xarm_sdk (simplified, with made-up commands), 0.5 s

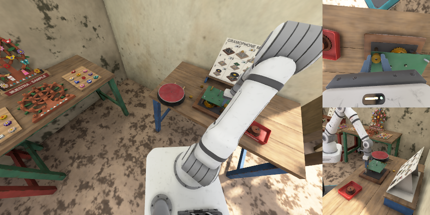R 441 -328 126, 0 0 -100, 46 89 0, 26. Base. Camera -3 146 740, 58 -2 -81, -4 -100 0
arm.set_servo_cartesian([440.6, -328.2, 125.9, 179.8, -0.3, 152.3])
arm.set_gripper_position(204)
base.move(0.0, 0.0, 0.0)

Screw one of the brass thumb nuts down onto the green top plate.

arm.set_servo_cartesian([441.1, -328.4, 131.9, 179.8, -0.3, 151.8])
arm.set_gripper_position(290)
base.move(0.3, 0.0, 0.0)
